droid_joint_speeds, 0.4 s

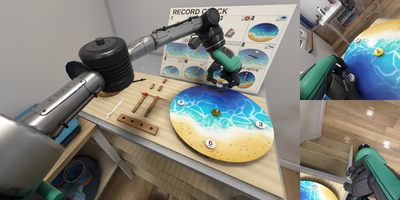R joints 127 124 -94 132 -66 91 -51, 338 -347 117, 40 82 -40, -17 -37 -92, 14, tips 15 32 125, 21 62 126, 4 62 126, -12 61 122, -28 64 109. L joints 106 5 -89 41 126 -81 -75, 608 -47 61, -1 -1 -100, 32 95 -1, 10, tips 18 -29 107, 18 -64 108, 6 -44 64, -10 -42 57, -22 -41 52. Torso joints 150. Base. Head 23 32. Camera 191 34 369, 62 33 -71, 38 -92 -10

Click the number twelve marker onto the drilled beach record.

[0.00, 0.00, 0.00, 0.00, 0.00, 0.00, 0.00, 0.85, 0.000, 0.000, 0.000, 0.000, 0.000, 0.000, 0.000, 0.000, 0.000, 0.000, 0.000, 0.000, 0.000, 0.000, 0.000, -0.08, -0.35, 0.02, -0.55, -0.03, -0.20, -0.40, 1.00, 0.000, 0.000, 0.000, 0.000, 0.000, 0.000, 0.000, 0.000, 0.000, 0.000, 0.000, 0.000, 0.000, 0.000, 0.000, 0.000, 0.000, 0.000, 0.000, 0.00, 0.00]
